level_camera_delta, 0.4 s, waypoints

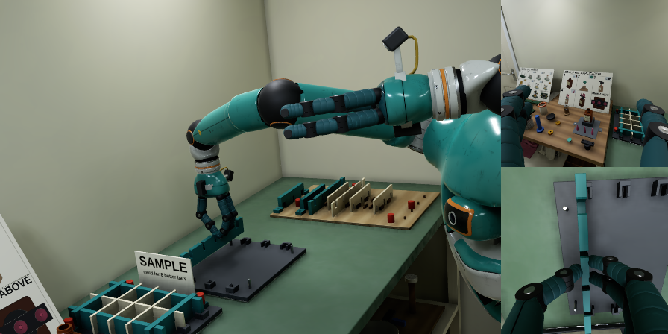R -136 508 1380, 2 100 -3, 85 -3 -52, 4, tips 0 -10 145, 12 11 146, -12 11 146. L 51 134 734, -98 7 21, 21 8 97, 126, tips 0 75 145, 12 -74 147, -12 -74 147. Base. Camera 1394, -3 25 97, 99 11 0

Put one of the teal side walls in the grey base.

R500502500500500500496t500521489i500481491m500480491 L500500500
